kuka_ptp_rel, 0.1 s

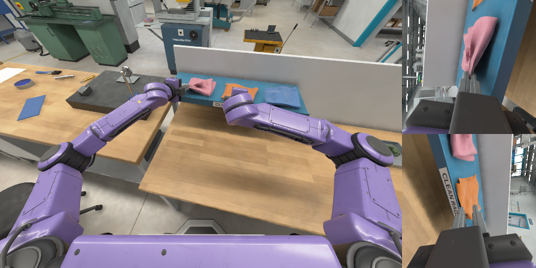R joints 83 41 106 121 -111 -120 30, 575 -140 291, 86 -19 -47, 46 -10 88, 18. L joints 71 37 114 92 -127 -47 -36, 711 77 255, 83 -42 -36, -36 8 -93, 4. Torso joints 762. Base. Head 0 52. Camera 125 0 631, 62 0 -79, 0 -100 0

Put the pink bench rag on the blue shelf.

L: PTP_REL {A1 -0.02, A2 0.06, A3 -0.01, A4 0.09, A5 0.00, A6 -0.03, A7 0.05}
L: GRIP(17.9)
